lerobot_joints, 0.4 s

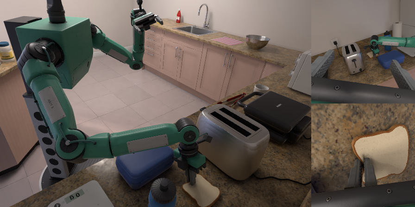R joints 51 43 -39 72 -137 91 -33, 721 -483 18, 20 -19 -96, 68 -67 28, 6. L joints 48 26 -8 133 -104 74 -14, 489 94 430, 44 -89 -11, -85 -38 -37, 110. Torso joints 697. Camera 601 -971 648, -5 84 -53, 99 9 5
{"right_j1.pos": 51.0, "right_j2.pos": 42.7, "right_j3.pos": -38.7, "right_j4.pos": 72.3, "right_j5.pos": -137.2, "right_j6.pos": 91.3, "right_j7.pos": -33.2, "right_grip.pos": 6, "left_j1.pos": 48.0, "left_j2.pos": 25.9, "left_j3.pos": -8.5, "left_j4.pos": 133.5, "left_j5.pos": -103.7, "left_j6.pos": 74.0, "left_j7.pos": -14.1, "left_grip.pos": 100, "t1.pos": 696.7}

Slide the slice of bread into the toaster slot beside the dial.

{"right_j1.pos": 53.5, "right_j2.pos": 42.8, "right_j3.pos": -38.7, "right_j4.pos": 71.3, "right_j5.pos": -136.2, "right_j6.pos": 93.4, "right_j7.pos": -34.4, "right_grip.pos": 6, "left_j1.pos": 48.0, "left_j2.pos": 25.9, "left_j3.pos": -8.5, "left_j4.pos": 133.5, "left_j5.pos": -103.7, "left_j6.pos": 74.0, "left_j7.pos": -14.1, "left_grip.pos": 100, "t1.pos": 696.7}
